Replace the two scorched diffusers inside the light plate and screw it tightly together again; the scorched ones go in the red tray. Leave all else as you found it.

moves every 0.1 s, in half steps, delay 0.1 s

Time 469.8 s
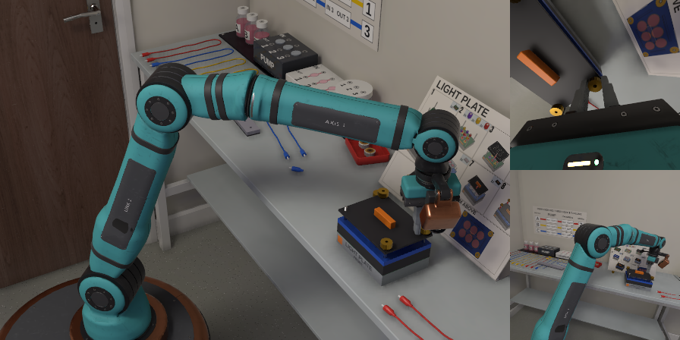C534 R584749568501600500600499496023

R496498501500628502500
R496498500501628502500
R496498501501628502500
R496498502500628500500
R499498502500626500500
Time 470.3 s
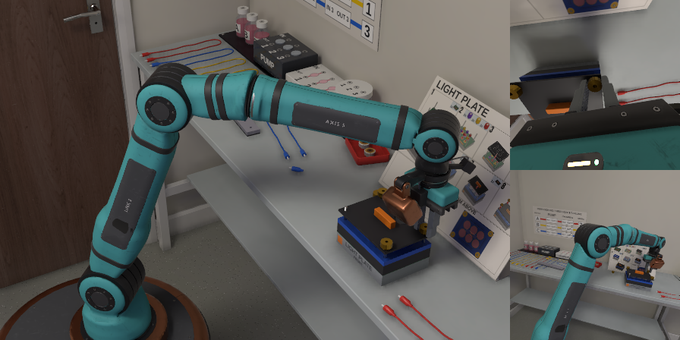C534 R584749567500600500549500413024

R497498501500592500500
R498496502502546500500
hold
R498496502500504500500
hold
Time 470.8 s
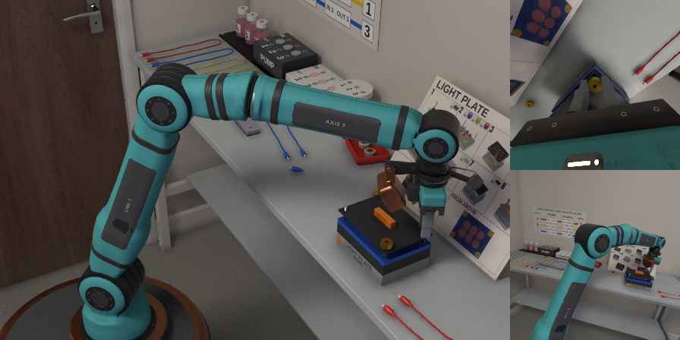C534 R584750568500600500491500400024

hold
R498496500500502500512
hold
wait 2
R496498502
hold
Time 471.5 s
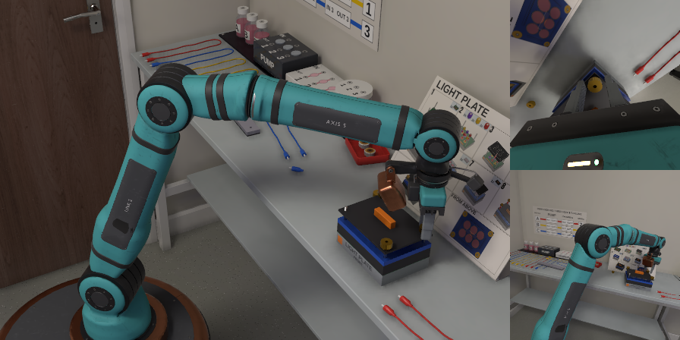C534 R584749567500600500490500400036

hold
R498496500
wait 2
R498470500
R497442506500496498500
R491424527500470498500
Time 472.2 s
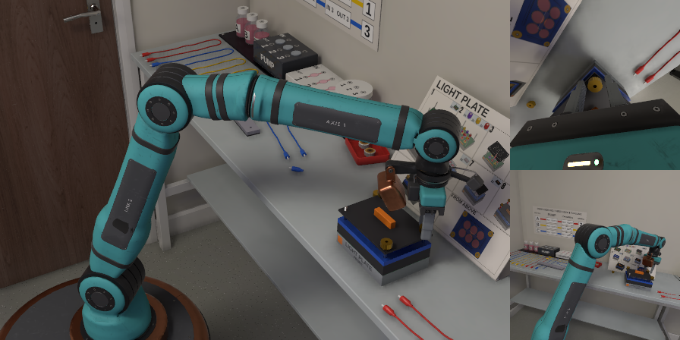C534 R584749567500600500490500400036

R485430556500440498500
R476452595500410500500
R471476626500392500500
R465492644500384500500
R465502646500382500500
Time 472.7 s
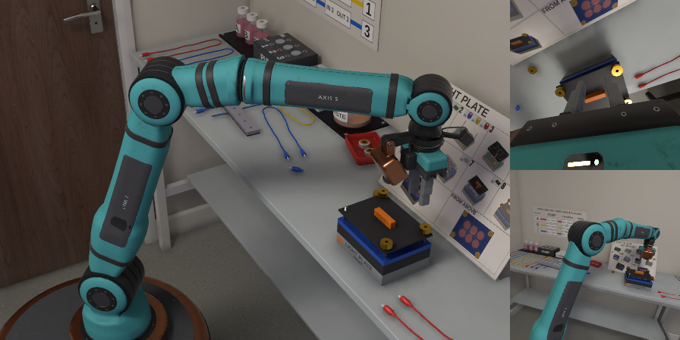C534 R580736583500600500540500408036

R465510643500380500500
R466520641500380500500
R467540635502380499500
R469564623502382499500
R475592599502388500500
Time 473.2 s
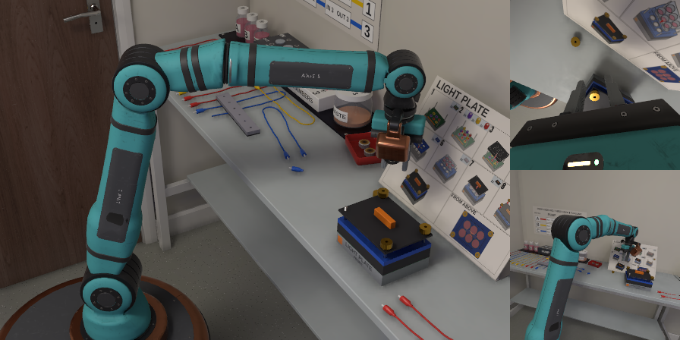C534 R573740616500600500598500480036

R482608572500398500500
R489600541500420500500
R493576519502444501500
R496540504503470499500
hold
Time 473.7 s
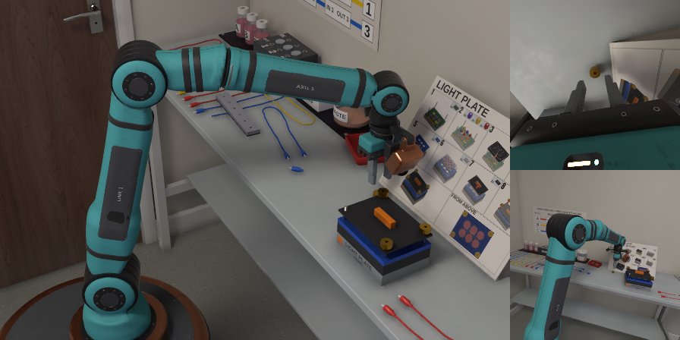C534 R569761631500600500585500552036

hold
hold
hold
R499512502
R498526503497500501500
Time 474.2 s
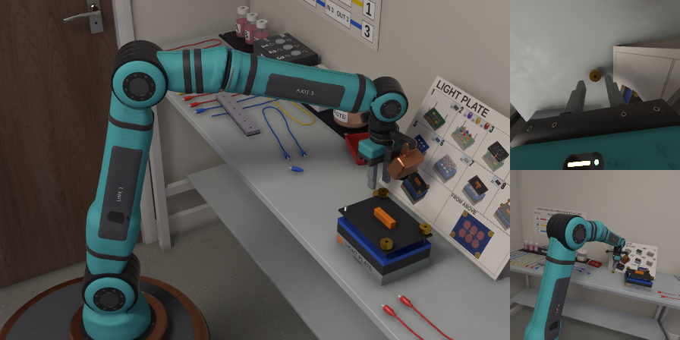C534 R569764631500600501583500556036

R498536503
R499534502
R497528501
R497522501
R497512501
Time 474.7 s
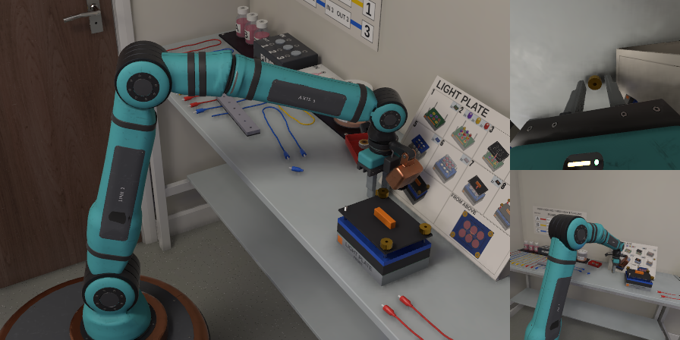C534 R569772631499600500583501556036

hold
hold
hold
R497496501500500500464
hold
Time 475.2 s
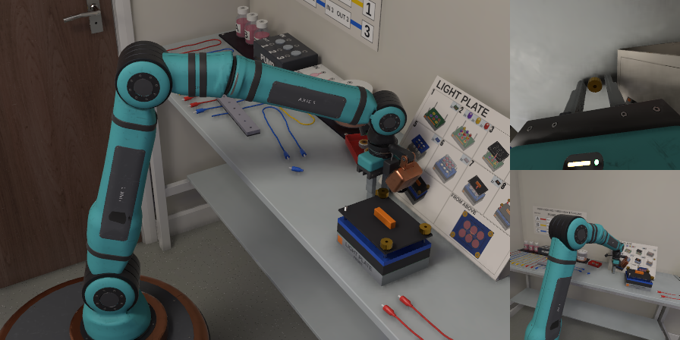C534 R569773631500600500583501556035

hold
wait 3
R499486502501500498500
R497472501501494498500
R497456498501464498500
R495446494500430500500
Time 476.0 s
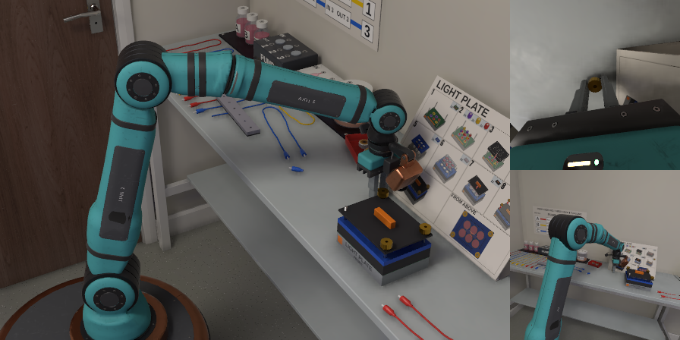C534 R569771631500600500582500557023

R492438488500400500500
R486436480500388500500
R480436470500382500500
R474440461500380500500
R470444455500380500500
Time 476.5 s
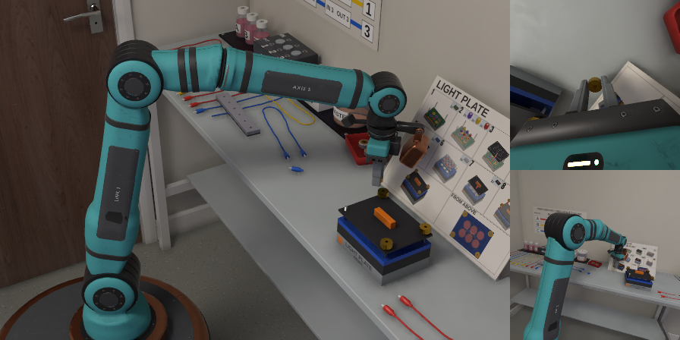C534 R567758628500600500522500598023

R469450451500380500500
R468456448500382500500
R467462447500384500500
R464466445500386500500
R464468445500386500500
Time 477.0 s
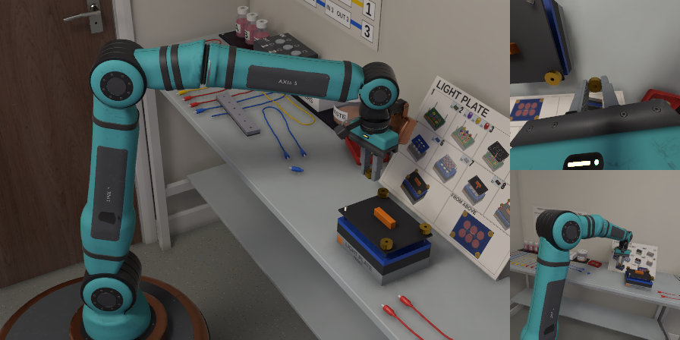C534 R561747616500600500432500574023

R464468442500386500500
R464470442498386501500
R463470442498386501500
R463470443498386500500
R461476442500386500500
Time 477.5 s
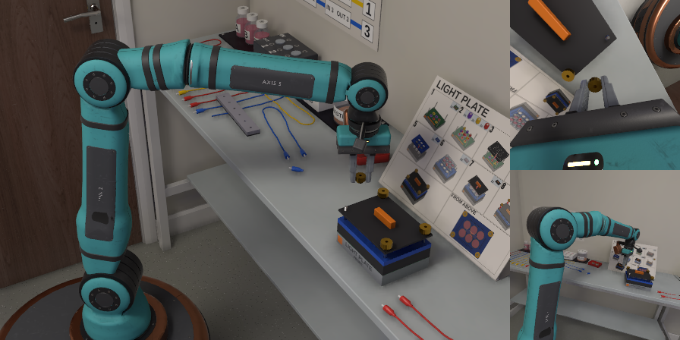C534 R553741603500600500400500491023

R463486440500386500500
R467500445498392499500
R475518461497402500500
R484526480499428501500
R493522493498460501500
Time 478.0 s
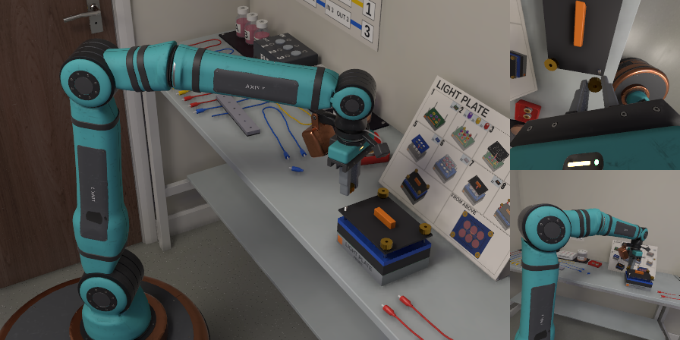C534 R545739590501600500444501417023

hold
hold
hold
R496508500
R495520498
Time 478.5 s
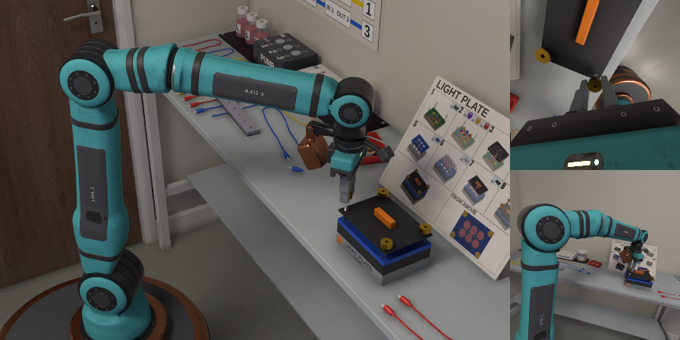C534 R544742589500600500459500409023

R495524498
R496522500
R496518502
R498516501
R496510502
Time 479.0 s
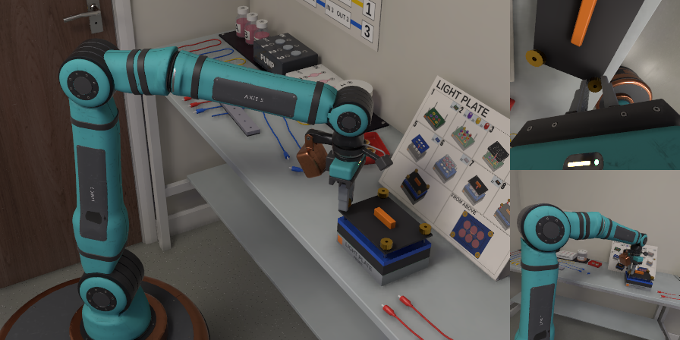C534 R544747588500600500459500409023

R496504502
hold
hold
R496500502500514500500
R496500502500532500500
R496500502500568500500
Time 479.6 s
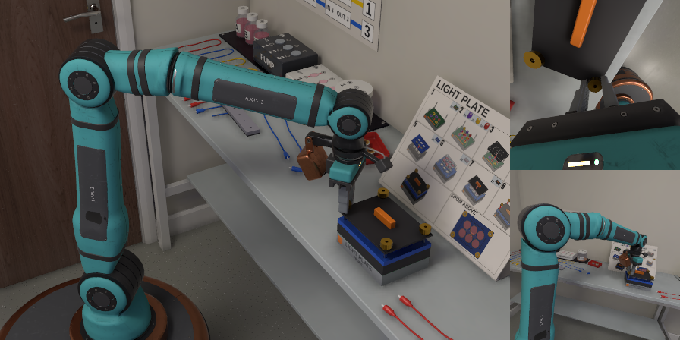C534 R544748588500600500457500410023

R496500502500598500500
R497500502500620500500
R496500501500624500500
R496500502500626500500
R497500501500626500500
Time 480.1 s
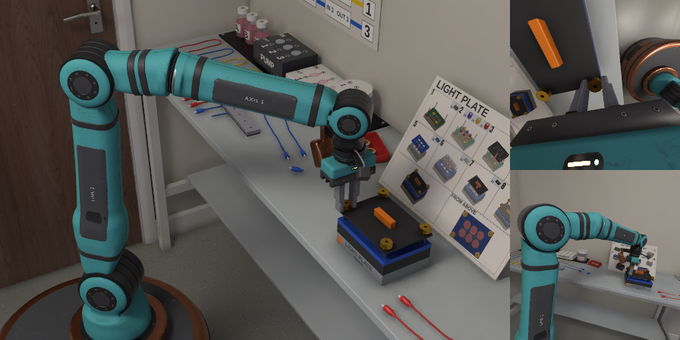C534 R544748588500600500407500463023

R496500501500626500500
R496500502500626500500
R497500503500626500500
R496500502500626500500
R497500502500626500500
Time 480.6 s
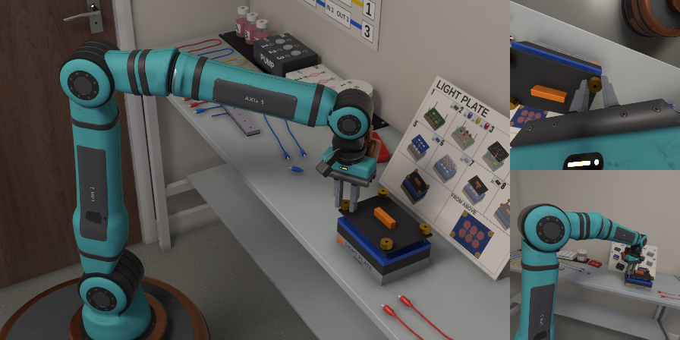C534 R544748588500600500419500559023

R496500502500628500500
R496500502500628500500
R497500501500626500500
R498500502500626500500
R496500502500626500500
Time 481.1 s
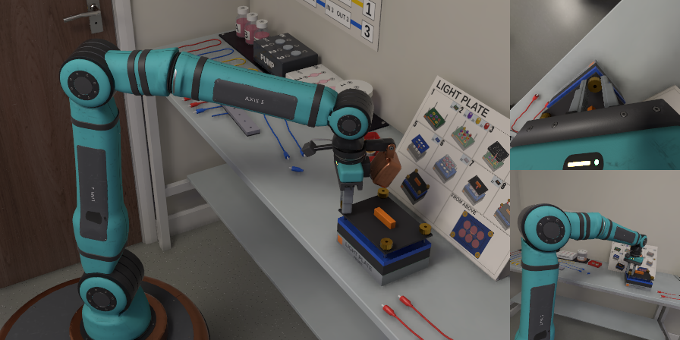C534 R544748588500600500507500600023

R496500501500626500500
R496500502500626500500
R497500502500626500500
R497500500500626500500
R497500501500626500500
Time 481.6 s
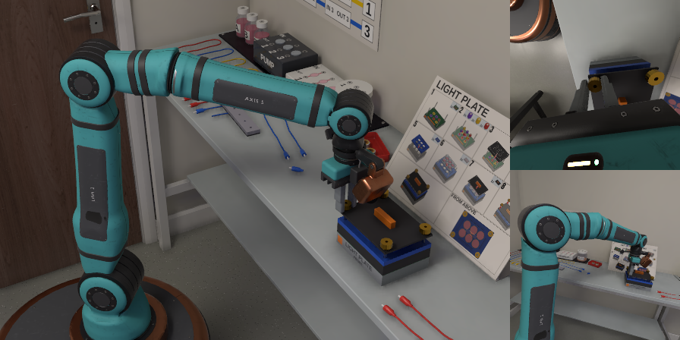C534 R544749588500600500588500548023

R498500501500626500500
R496500502500628500500
R496498500500628500500
R496498501500626500500
R497498502500626500500
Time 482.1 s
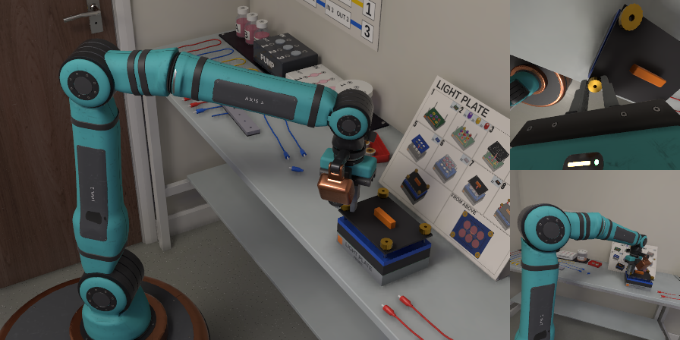C534 R544749588500600500587500450023

R496498501500626500500
R496498502500626500500
R497498501500606500500
R496498501500564500500
hold
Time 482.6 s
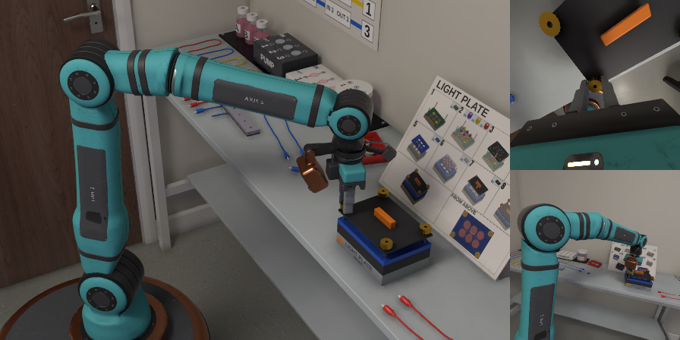C534 R544749588500600500508500400023

hold
hold
R496498502500486500510
R496498502500468500500
R496498502500432500500
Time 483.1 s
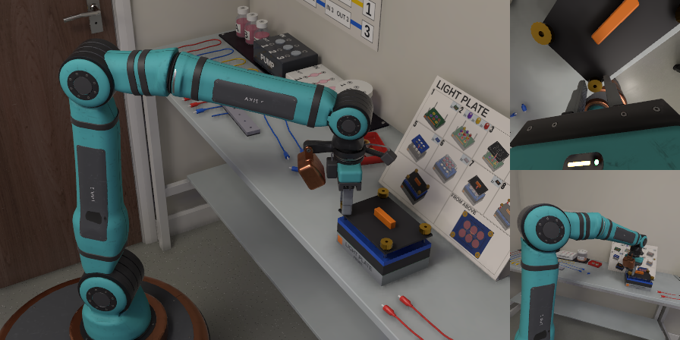C534 R544749589500600500501500400033

R498498500500402500500
R498498500500380500500
R497498501500374500500
R497498501498374499500
R499496501499374499500
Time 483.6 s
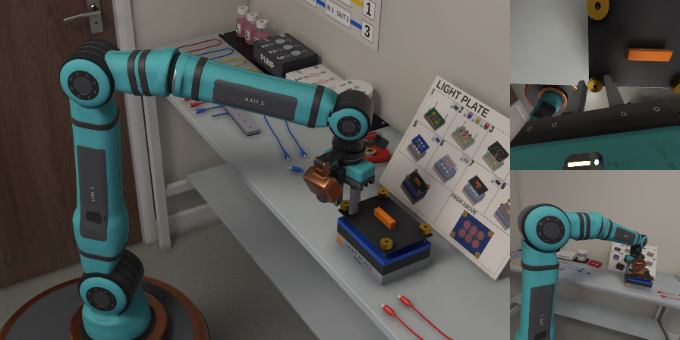C534 R544749588500600501575501434033

R498496501499374498500
R498496501500374500500
R496498501500374500500
R496498502500374500500
R498498502500374500500
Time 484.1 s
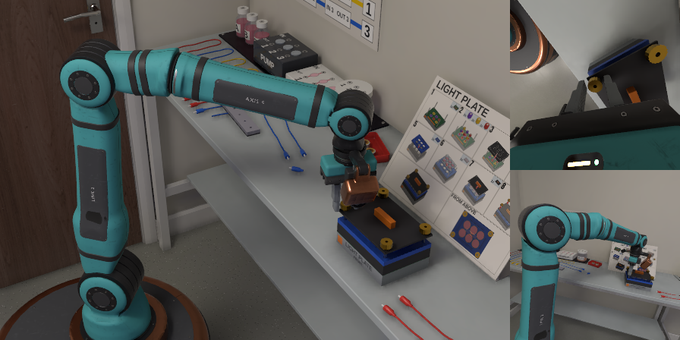C534 R544749588500600500596500529033

R497496501501374498500
R497498501501374498500
R497496500501374499500
R498498501500374500500
R498498501500374500500
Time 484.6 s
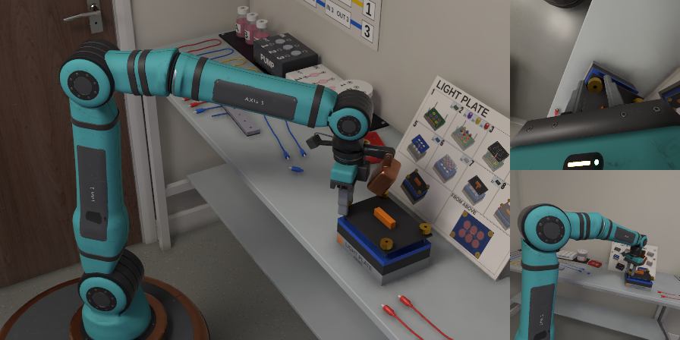C534 R544749588500600500525500597033

R496498501500374498500
R496496500500374498500
R498496501500374500500
R499498502500374500500
R499498502500374500500
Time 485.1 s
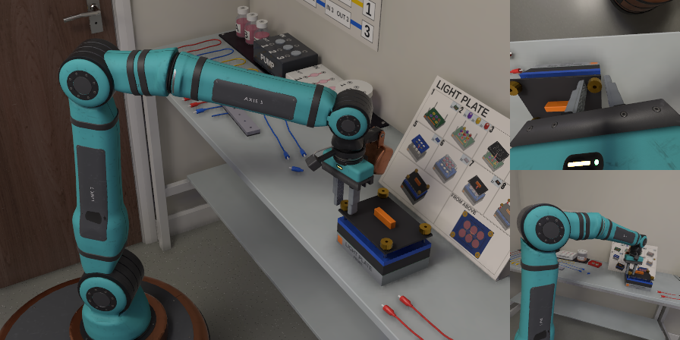C534 R544749588500600500431500572033

R497498500500374500500
R498496501500374500500
R498498501500374500500
R498498502500374500500
R496498502500376500500
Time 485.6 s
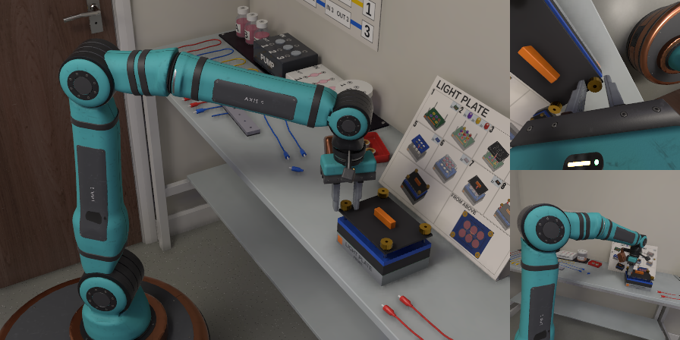C534 R544749588500600500402500479033

R497496501500402500500
R497496501500446500500
hold
hold
hold
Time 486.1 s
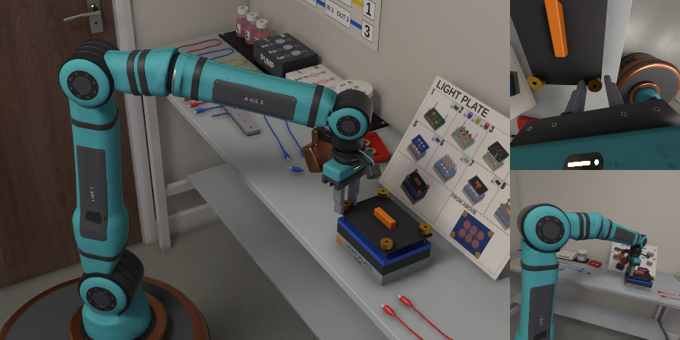C534 R544749589500600500427500431033

R497498500499514501467
R497498500499532501500
R499498501500568500500
R497498500500600500500
R497498501500622500500
